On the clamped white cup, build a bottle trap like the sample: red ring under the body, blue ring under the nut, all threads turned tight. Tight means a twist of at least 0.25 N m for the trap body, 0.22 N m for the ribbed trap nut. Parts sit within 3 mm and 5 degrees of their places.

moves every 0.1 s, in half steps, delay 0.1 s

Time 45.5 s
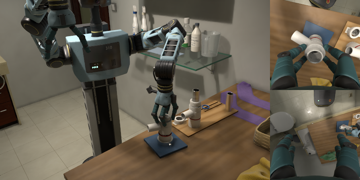C526 R440553443500600500593500537112t519434631i519566631m481566631r481434631e398535496 L524636461500600499564501577042t518529631i519471631m481471631r481529631e542562534

Lt500481494i500529489m500529489r500471489
Lt500477492i500535485m500535485r500465485
Lt500479493i500532487m500532487r500468487
L499498504500502500500t500482495i500529489m500529489r500471489
L499498504500534500500t500483495i500528489m500527489r500472489
L499498504500582500500t500484495i500527490m500527490r500473490
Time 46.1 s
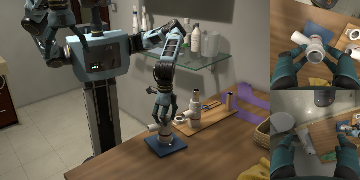C526 R440553443500600500593500537112t519434631i519566631m481566631r481434631e398535496 L524637461500600499565501576037t519527630i519473631m481474631r481526631e542562534

L499498504500626500500m500526490r500474490
L499498504500652500500i500526491m500526491
L499498504500662500500t499485496
L499498504501664498500e505518497
L499498504499666498500
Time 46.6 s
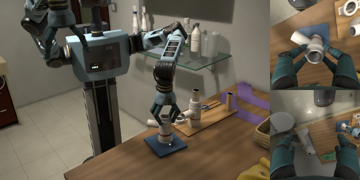C526 R440553443500600500593500537112t519434631i519566631m481566631r481434631e398535496 L524637461499600500600501506038t519527630i519473631m481474631r481526631e544566534

L499498504499666498500
L501498504498668499500
L501498504498668499500
L501498504498668499500
L501498502499666498500
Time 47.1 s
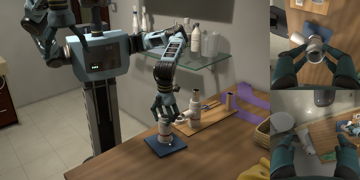C526 R440553443500600500593500537112t519434631i519566631m481566631r481434631e398535496 L524637461499600500542500409038t519527630i519473631m481474631r481527631e546569534

L501498502499666498500e501514496
L501498502499666498500
L501498502498668499500
L501498502498668499500
L501498502498668499500
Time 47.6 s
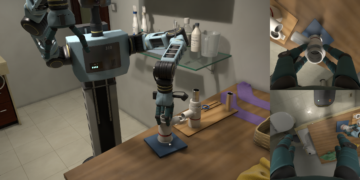C526 R440553443500600500593500537112t519434631i519566631m481566631r481434631e398535496 L524637461500600500448500414038t519527630i519473631m481474631r481527631e547572534

L499498502498668499500
L499498502498668499500e501508498
L499498502498666499500
L499498502500666500500
L499498502500666500500
